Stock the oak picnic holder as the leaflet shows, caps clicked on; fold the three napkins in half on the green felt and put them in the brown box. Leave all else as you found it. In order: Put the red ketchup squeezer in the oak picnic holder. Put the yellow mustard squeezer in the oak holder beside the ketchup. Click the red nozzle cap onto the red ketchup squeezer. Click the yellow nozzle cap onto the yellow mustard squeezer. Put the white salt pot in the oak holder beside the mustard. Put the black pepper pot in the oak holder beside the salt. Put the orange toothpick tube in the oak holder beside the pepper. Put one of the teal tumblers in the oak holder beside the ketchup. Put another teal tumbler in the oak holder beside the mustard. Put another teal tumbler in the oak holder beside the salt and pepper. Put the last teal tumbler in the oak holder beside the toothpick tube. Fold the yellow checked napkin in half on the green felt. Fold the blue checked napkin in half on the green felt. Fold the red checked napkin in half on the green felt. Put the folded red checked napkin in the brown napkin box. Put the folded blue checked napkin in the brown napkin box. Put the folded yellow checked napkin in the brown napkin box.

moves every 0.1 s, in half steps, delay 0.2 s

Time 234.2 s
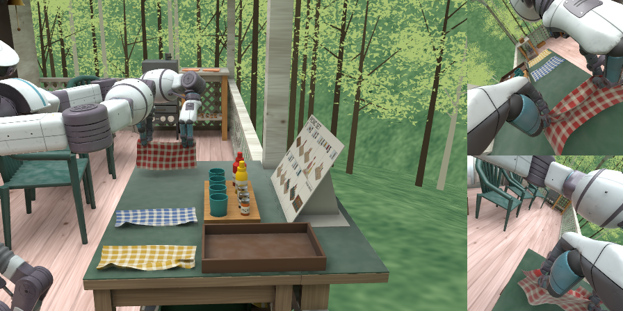C518 R413619669500600500496500600000t522541652i530558653m506555652e405571531 L455621672499600500496500600000t523448651i530430654m506434652e357583738

hold
hold
hold
hold
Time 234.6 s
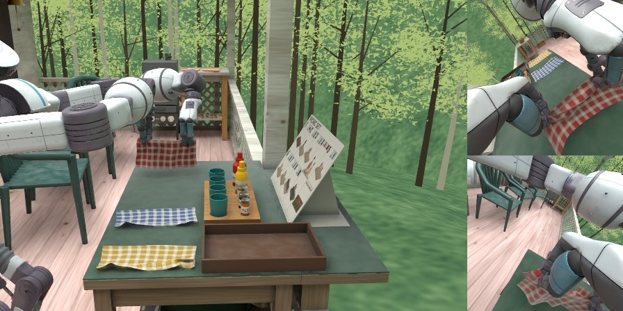C518 R413619669500600500496500600000t522541652i530558653m506555652e405571530 L455620672499600500496500600000t523448651i530430654m506434652e358584738

hold
hold
hold
hold
